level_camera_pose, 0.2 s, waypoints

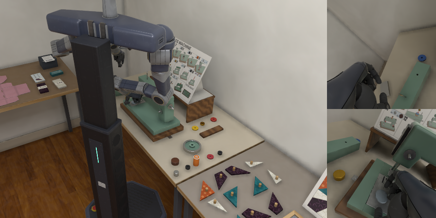R -184 1035 1612, -11 98 19, 84 -1 54, 31, tips 16 17 107, 15 82 107, 6 44 74, -10 40 66, -21 39 59. L -272 886 1835, 0 100 0, -13 0 -99, 12, tips 17 -28 106, 18 -66 108, 6 -44 74, -10 -40 66, -22 -39 59. Base. Camera 1879, 0 56 83, 100 -1 0
R454759653489598519584499554031t500500500i500500500m500500500r500500500l500500500 L432722709500600500487500401012t500500500i500500500m500500500r500500500l500500500 B500500500

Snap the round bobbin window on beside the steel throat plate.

R456760654488598517584501554035i499509500
